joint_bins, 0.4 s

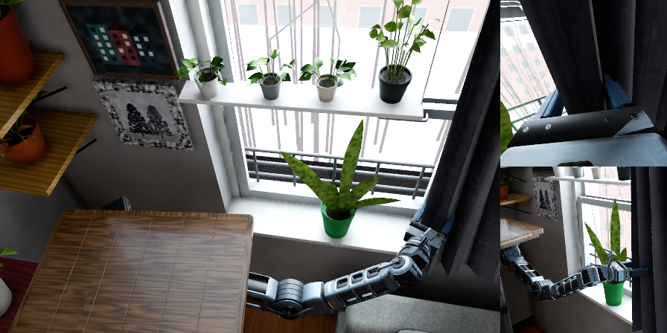R joints 100 73 -18 54 -93 58 -51, 473 -825 1205, 85 -52 1, -52 -85 2, 71. Torso joints 241. Camera -244 -445 2310, 62 14 -77, 10 -99 -10

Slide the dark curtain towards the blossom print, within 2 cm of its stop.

121 143 134 91 138 129 103 138 128
